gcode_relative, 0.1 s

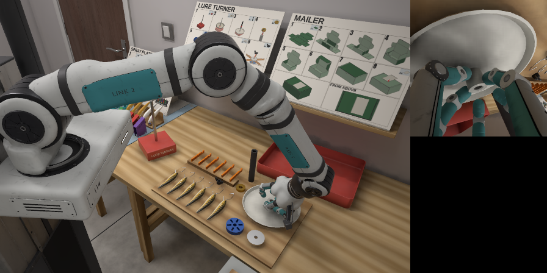R 592 217 864, -29 48 -83, -42 71 56, 44, tips 0 -30 146, 19 -5 148, 17 24 147, -18 24 147, -18 -5 148. Base. Camera 420 -452 1561, -6 83 -56, 100 7 -1

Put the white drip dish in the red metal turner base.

M100 (index) -0.6 -0.9 -0.1
